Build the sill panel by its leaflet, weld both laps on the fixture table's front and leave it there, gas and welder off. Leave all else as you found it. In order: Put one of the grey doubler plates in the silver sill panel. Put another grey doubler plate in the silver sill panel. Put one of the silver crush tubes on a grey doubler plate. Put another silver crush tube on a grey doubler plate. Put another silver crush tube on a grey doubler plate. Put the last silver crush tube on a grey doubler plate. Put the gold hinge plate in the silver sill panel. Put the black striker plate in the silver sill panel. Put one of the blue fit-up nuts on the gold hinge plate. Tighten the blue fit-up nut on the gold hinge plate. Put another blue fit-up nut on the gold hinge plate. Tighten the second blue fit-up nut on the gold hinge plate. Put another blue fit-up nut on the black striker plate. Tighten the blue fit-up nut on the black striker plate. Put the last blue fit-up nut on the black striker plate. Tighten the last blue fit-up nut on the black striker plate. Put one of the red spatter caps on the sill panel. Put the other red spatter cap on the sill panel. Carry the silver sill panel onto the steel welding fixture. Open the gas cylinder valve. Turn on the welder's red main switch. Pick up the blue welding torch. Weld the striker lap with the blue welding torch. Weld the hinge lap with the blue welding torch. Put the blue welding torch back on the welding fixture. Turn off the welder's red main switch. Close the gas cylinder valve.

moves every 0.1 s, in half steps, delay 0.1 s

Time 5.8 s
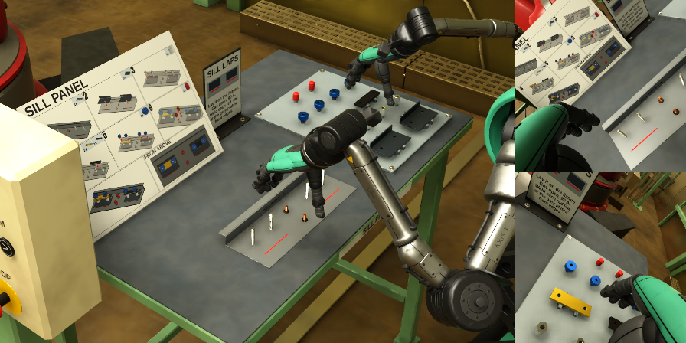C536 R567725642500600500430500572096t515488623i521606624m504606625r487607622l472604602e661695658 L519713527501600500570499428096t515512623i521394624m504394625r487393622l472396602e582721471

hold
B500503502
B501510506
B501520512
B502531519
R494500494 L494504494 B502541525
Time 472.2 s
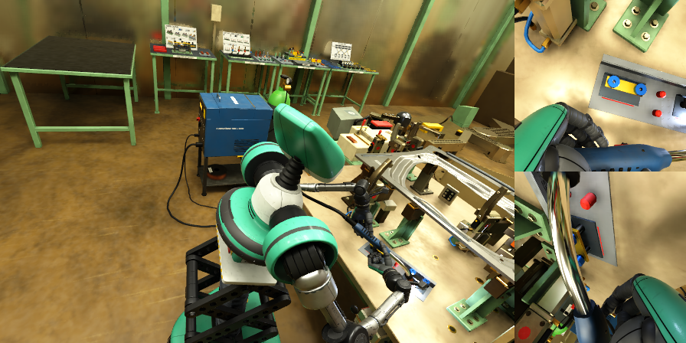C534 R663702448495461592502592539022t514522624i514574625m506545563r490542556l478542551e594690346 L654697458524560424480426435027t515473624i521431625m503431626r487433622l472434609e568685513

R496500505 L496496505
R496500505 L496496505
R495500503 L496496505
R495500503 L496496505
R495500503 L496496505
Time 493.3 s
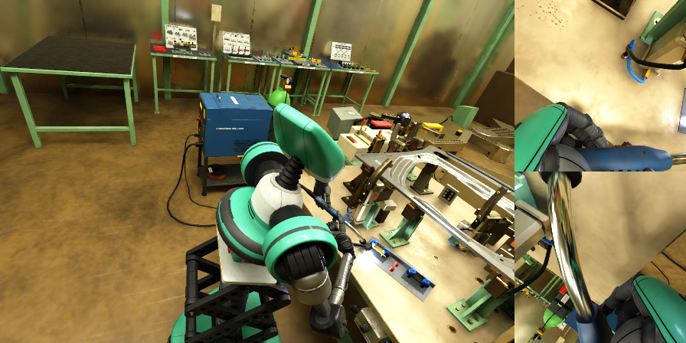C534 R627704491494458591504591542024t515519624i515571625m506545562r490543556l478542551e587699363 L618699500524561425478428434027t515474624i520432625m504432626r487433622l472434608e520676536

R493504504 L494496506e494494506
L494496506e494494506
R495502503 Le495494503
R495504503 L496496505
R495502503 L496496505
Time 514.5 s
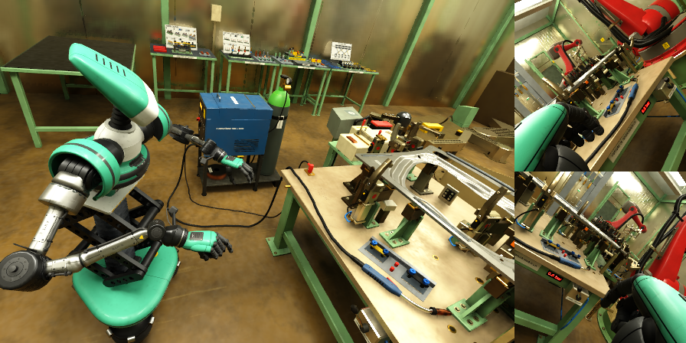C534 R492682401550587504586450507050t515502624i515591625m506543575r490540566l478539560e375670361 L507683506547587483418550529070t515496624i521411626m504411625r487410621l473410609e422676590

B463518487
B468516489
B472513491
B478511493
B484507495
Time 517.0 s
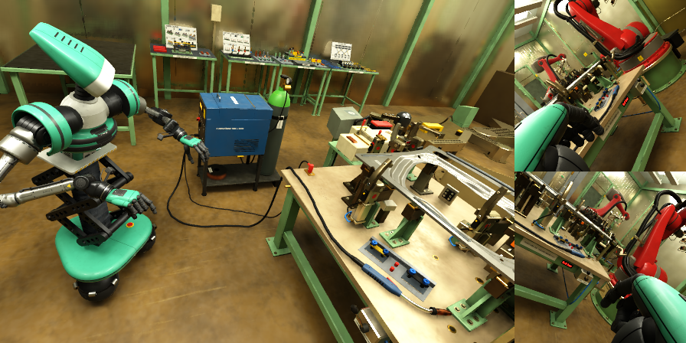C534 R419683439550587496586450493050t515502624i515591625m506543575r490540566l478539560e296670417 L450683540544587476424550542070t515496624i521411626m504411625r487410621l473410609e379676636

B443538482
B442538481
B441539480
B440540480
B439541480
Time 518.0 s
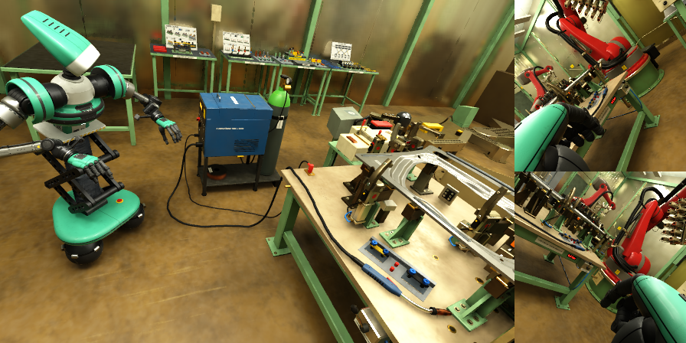C534 R362683483549587489585450481050t515502624i515591625m506543575r490540566l478539560e238670478 L406683578540587470431550552070t515496624i521411626m504411625r487410621l473410609e350676683

B441539481
B442539481
B443538481
B445537482
B447536483
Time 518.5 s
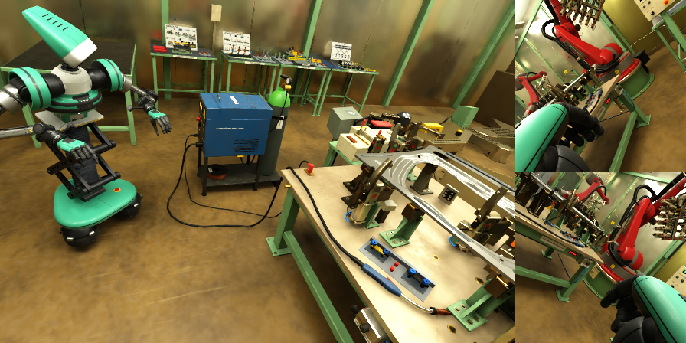C534 R336683507548587486583450475050t515502624i515591625m506543575r490540566l478539560e212670511 L387683600538587468434550556070t515496624i521411626m504411625r487410621l473410609e337676708

B449534483
B451532484
B453531485
B455530486
B459527486
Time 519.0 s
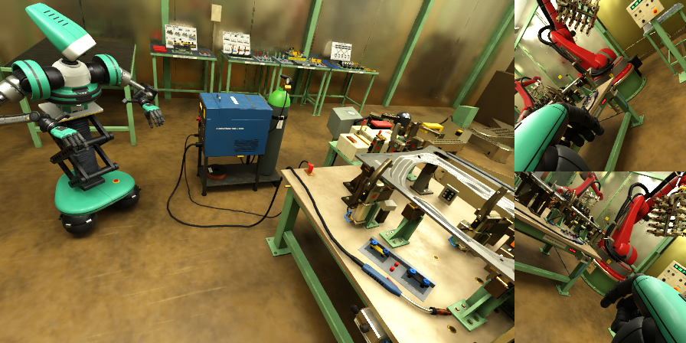C534 R316683530547587483582450471050t515502624i515591625m506543575r490540566l478539560e192670540 L371683619536587466437550560070t515496624i521411626m504411625r487410621l473410609e328676730

B462525487
B465523489
B468521490
B472518491
B475516492
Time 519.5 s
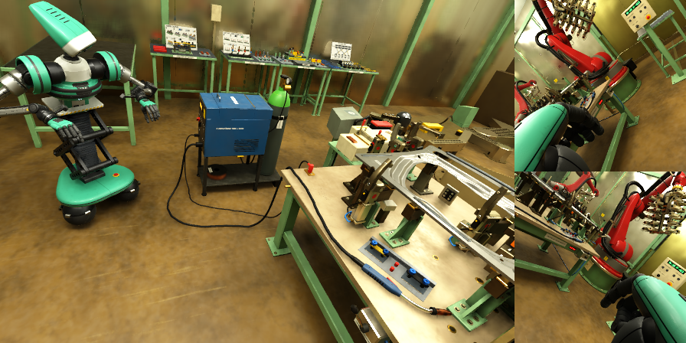C534 R302682546546587481580450467050t515502624i515591625m506543575r490540566l478539560e178670563 L361683633535587464440550562070t515496624i521411626m504411625r487410621l473410609e322676747

B479514493
B483512494
B487509495
B490506497
B494503498
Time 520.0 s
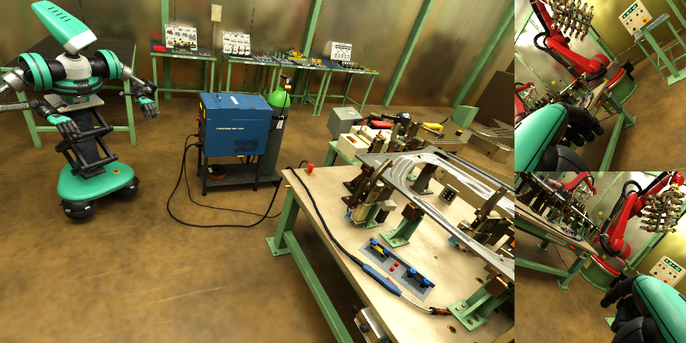C534 R295682555546587480580450466050t515502624i515591625m506543575r490540566l478539560e171670575 L356683641534587463441550564070t515496624i521411626m504411625r487410621l473410609e319676756

B497502500
B498504500
B496509500
B493514500
B490520500
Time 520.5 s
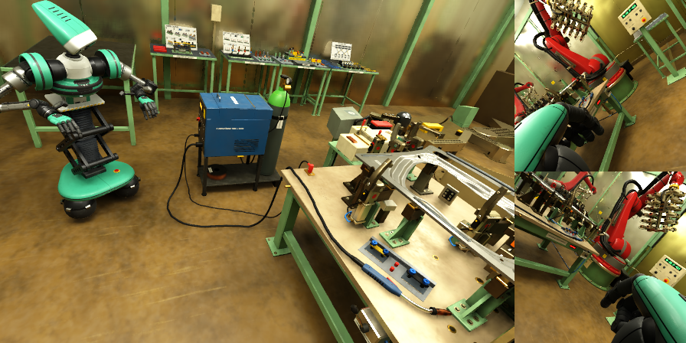C534 R295683558546587481580450465050t515502624i515591625m506543575r490540566l478539560e170670579 L356683643534587464441550564070t515496624i521411626m504411625r487410621l473410609e319676759

B487525500
B485530500
B483535500
B481539500
B478543500
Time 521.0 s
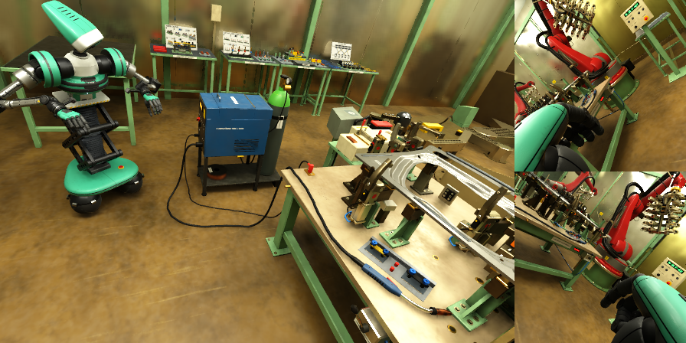C534 R297683574546587481580450465050t515502624i515591625m506543575r490540566l478539560e172670593 L358683659534587464442550564070t515496624i521411626m504411625r487410621l473410609e321676773

B476546500
B475550500
B474552500
B473554500
B472556500
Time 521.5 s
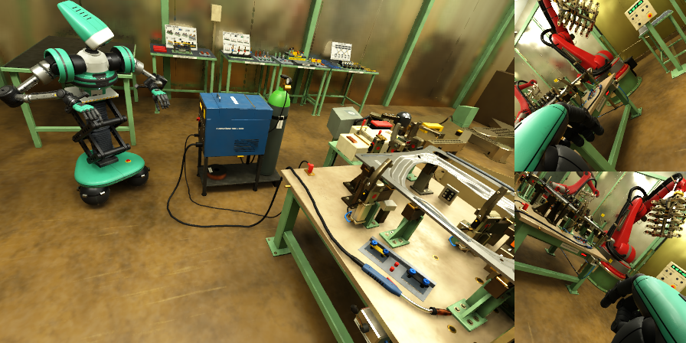C534 R302683601546587480580450466050t515502624i515591625m506543575r490540566l478539560e176670619 L363683686534587463441550564070t515496624i521411626m504411625r487410621l473410609e326676799

B472557500
B471557500
B471556500
B472555500
B473554500
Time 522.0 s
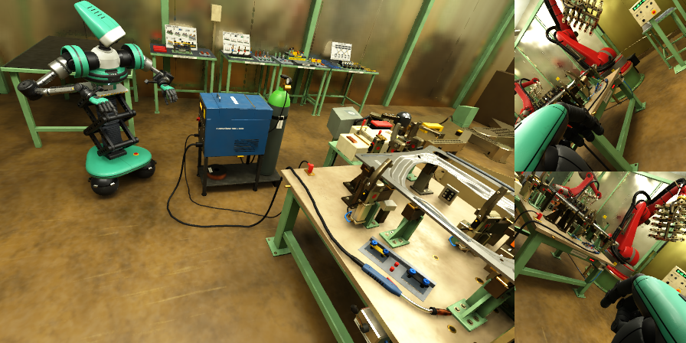C534 R307683632546587480580450466050t515502624i515591625m506543575r490540566l478539560e181670651 L368683718534587463441550564070t515496624i521411626m504411625r487410621l473410609e331676831

B474552500
B475550500
B477547500
B478543501
B480539500
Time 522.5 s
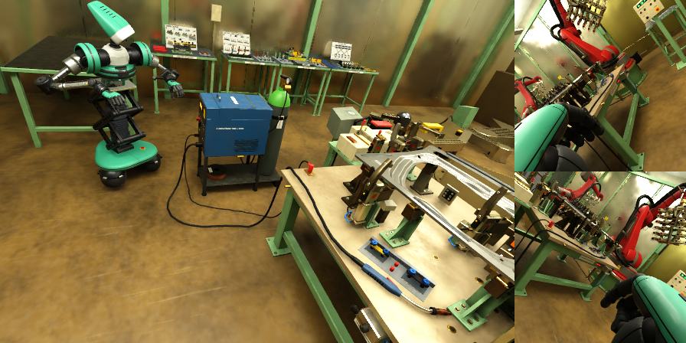C534 R311682660546587480580450466050t515502624i515591625m506543575r490540566l478539560e186670679 L372683746534587463441550564070t515496624i521411626m504411625r487410621l473410609e335676859

B482535500
B485531500
B487525501
B490520500
B492515500
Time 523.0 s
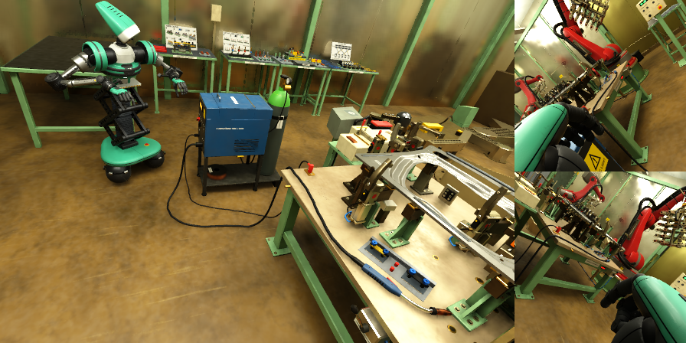C534 R314682678546587480580450466050t515502624i515591625m506543575r490540566l478539560e189670698 L375683764534587463441550564070t515496624i521411626m504411625r487410621l473410609e338676878

B495509500
B498504500
hold
hold
hold
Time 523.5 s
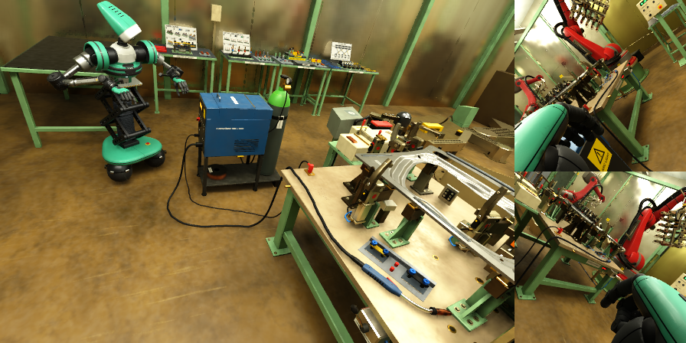C534 R315683681546587480580450466050t515502624i515591625m506543575r490540566l478539560e190670703 L376683767534587463441550564070t515496624i521411626m504411625r487410621l473410609e339676883

hold
hold
Lt500502500i500497500m500499500r500502500
Lt500507501i501492501m501494501r500520495l501508502
Lt500513500i502490500m502488501r501539479l504535497
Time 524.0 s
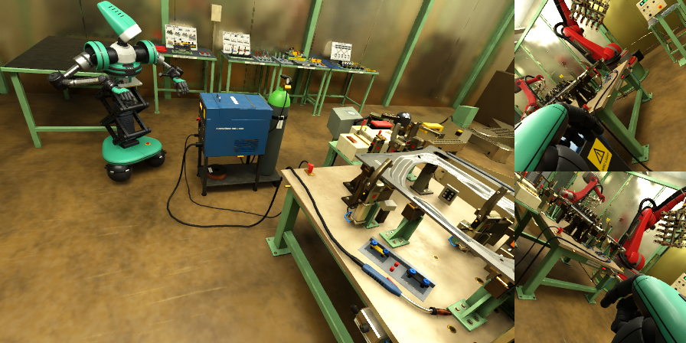C534 R315683681546587480580450466050t515502624i515591625m506543575r490540566l478539560e190670702 L376683767534587463441550564073t515497624i521409626m504410625r487412621l473410609e339676883

Lt500513498i502491499m502486500r502543457l507551474
Li502492498m501489499r503527454l505538452
Lt500504499r501509469l502513459
Ll499498480
Lr500499497l500499495
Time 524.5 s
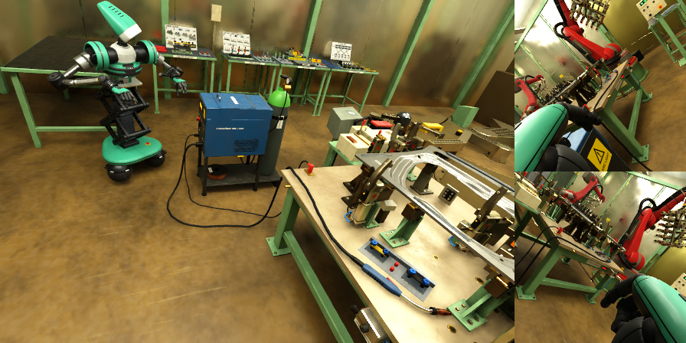C534 R315683681546587480580450466050t515502624i515591625m506543575r490540566l478539560e190670702 L376683767534587463441550564096t515512623i524395624m506394625r490460568l479462565e339676883

Lr500500499l500500498
L500502500l501500498
L500510500504500499500
L501526497511502498500
L501544494519504497500l500500499
L498566494528506496500e511502481
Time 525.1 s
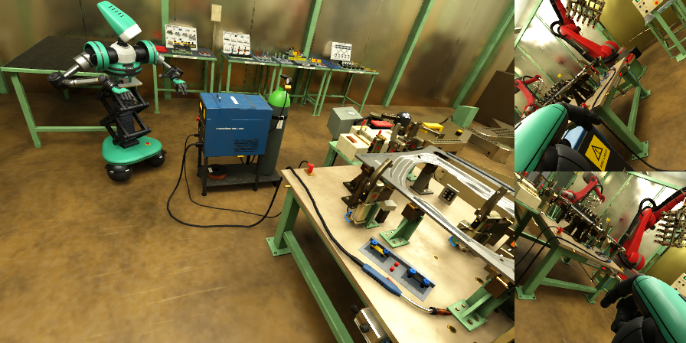C534 R315683681546587480580450466050t515502624i515591625m506543575r490540566l478539560e190670702 L376686767534588467442547567096t515512623i524395624m506393625r490460566l479462561e339677882

L497582495538506492500e516500477
L494596499546510489500l500499499e519500471
L492606503552514487500e518502466
L491612511558516486500e520500465
L492612520564518481500e522498461
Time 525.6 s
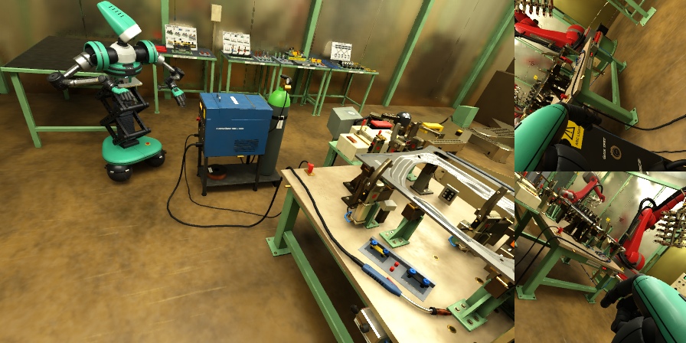C534 R315683681546587480580450466050t515502624i515591625m506543575r490540566l478539560e190670702 L375709768541591498452523585096t515512623i524395624m506393625r490460566l479461560e343678876

L495610529568522479500e522496461
L500602536571524477500e522494461
L505588544570524475500e522490461
L511574550569524474500e522488464
L518560553565524471500e520486468
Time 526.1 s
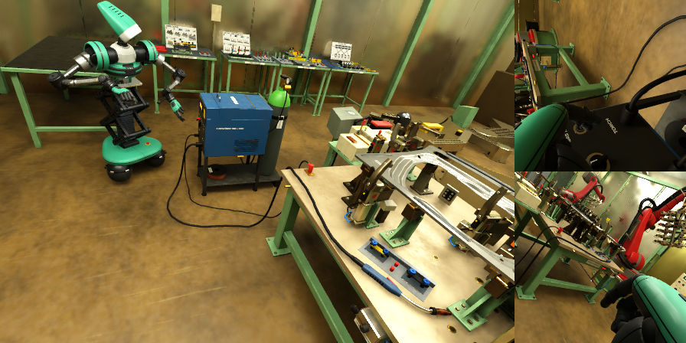C534 R315683681546587480580450466050t515502624i515591625m506543575r490540566l478539560e190670702 L376734778562569537470477592096t515512623i524395624m506393625r490460566l479461559e348676866

L524544551561522472500e517486472
L526530547554518476500e515486476
L526520543544514480500e513486480
L522512533535512484500e511488483
L517506522526508488500e507492488
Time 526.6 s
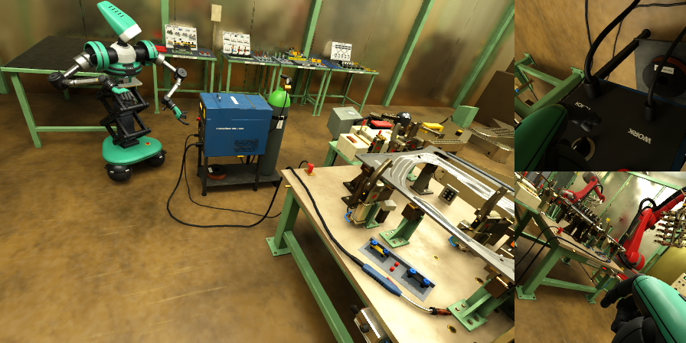C534 R315683681546587480580450466050t515502624i515591625m506543575r490540566l478539560e190670702 L383742790580532550476441577096t515512623i524395624m506393625r490460566l479461559e352673859

L509502513514504493500e504496492
L503500505505502497500
hold
hold
L501500502i500501500m500501500
L504500502t500494501i500510501m500507500
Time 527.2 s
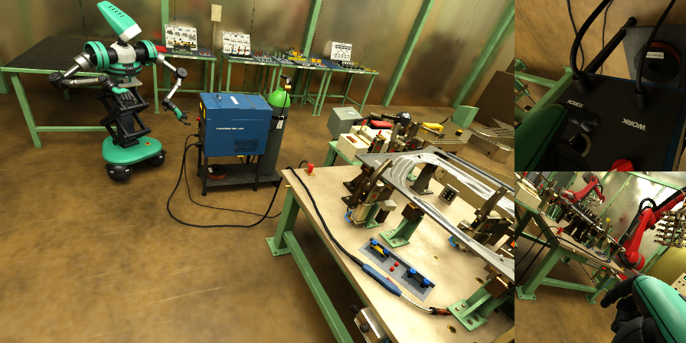C534 R315683681546587480580450466050t515502624i515591625m506543575r490540566l478539560e190670702 L385742793584524550475436573096t515512623i524395624m506393625r490460566l479461559e353672857

L508500504t500489501i500515501m500512500
L511502505t500489501i500514501m500513501
L512502504t500488500i500513500m500513500
L512502504t500488500i500512500m500512500
L512502504t500488500i500511500m500512500
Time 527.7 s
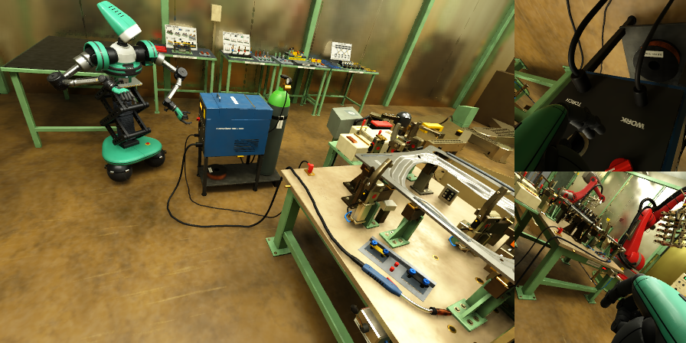C534 R315683681546587480580450466050t515502624i515591625m506543575r490540566l478539560e190670702 L387743794583524550475436573073t515499624i524413626m506409626r490460566l479461559e353671858

L511502505t500488500i500512500m500512500
L511502505t500489500i500512500m500512500
L511502505t500490500i500507500m500512500
L511502505t500490500i500506500m500507500
L511500505t500491500m500505500
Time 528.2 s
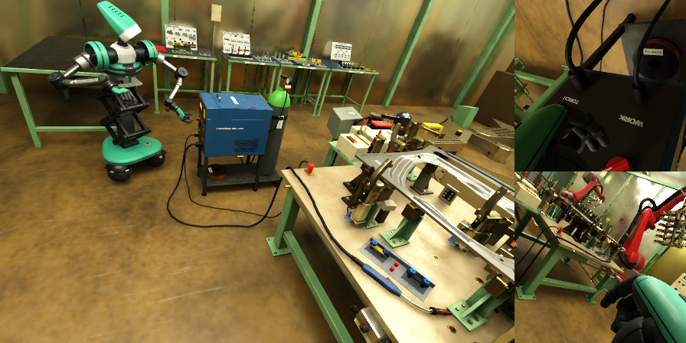C534 R315683681546587480580450466050t515502624i515591625m506543575r490540566l478539560e190670702 L389743795583524550475436573036t515481624i524431626m506429625r490460566l479461559e353671859

L512500504t500499499i499503499m500502499
L512502504t501494499i499505499m500506499r500500498l500500499
L511502505t500499500i500501500m501500500r501500500l501500500
L511502505t500493499i500502500m500502500r500500499l501500499
L511502505t499500501i500498501m500499501r500500501l500500501
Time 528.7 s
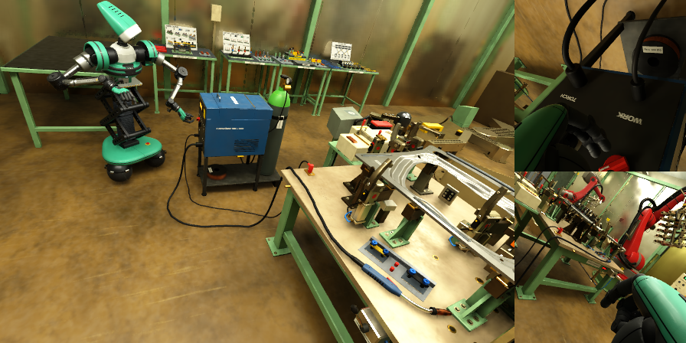C534 R315683681546587480580450466050t515502624i515591625m506543575r490540566l478539560e190670702 L392744796583524550475436573020t516472624i523437625m506436625r490460565l479461559e353671859

L512502504
L512502504i500498500
L512502504t500501500
L511502505
L511502505
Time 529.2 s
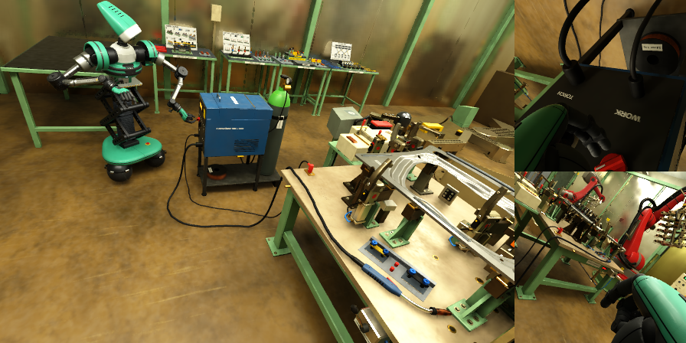C534 R315683681546587480580450466050t515502624i515591625m506543575r490540566l478539560e190670702 L395744797583524550475436573022t515472625i523435625m506435626r490460566l478461560e354670860

L511500505
L511500505
L511502505
L512502504
L511502505
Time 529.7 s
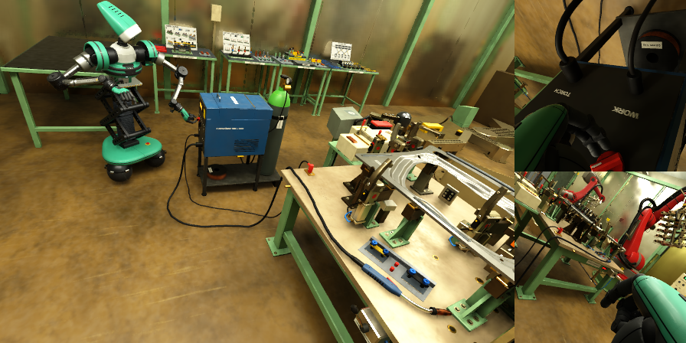C534 R315683681546587480580450466050t515502624i515591625m506543575r490540566l478539560e190670702 L398745798583524550475436573022t515472625i523435625m506435626r490460566l478461560e354670861

L507500503
hold
hold
Lt500494500i500504500m500506500
hold
Lt500494500i500505500m500506499
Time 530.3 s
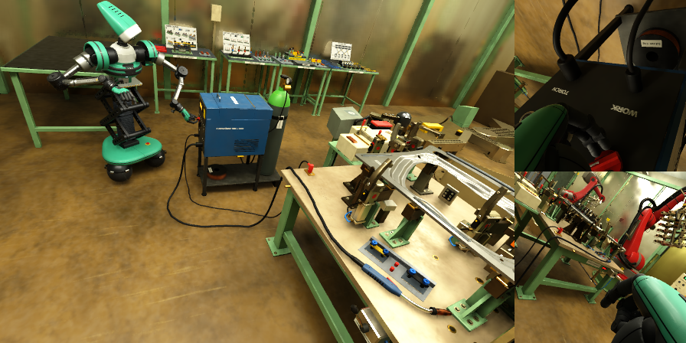C534 R315683681546587480580450466050t515502624i515591625m506543575r490540566l478539560e190670702 L399745798583524550475436573020t515471625i523436625m506436626r490460566l478461560e354670861

Lt500495500i500505500m500506499
Lt500495500i500505500m500501500
Lt500495500i500503500
Lt500498499i500501499m500502499
Lt501493497i499504498m500506497r500500499l501500499
